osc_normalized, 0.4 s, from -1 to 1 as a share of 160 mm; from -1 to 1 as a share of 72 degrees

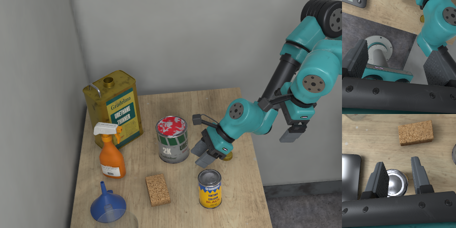R 700 188 174, 69 23 -68, 32 -95 0, 40. L 479 271 391, 36 -18 -92, 25 -93 28, 94. Camera 612 1257 1259, 11 -75 -65, -99 -9 -8

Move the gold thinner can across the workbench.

[0.388, -0.374, 0.196, 0.011, -0.059, -0.074, 0.03, 0.000, 0.000, 0.000, 0.000, 0.000, 0.000, -1.00]
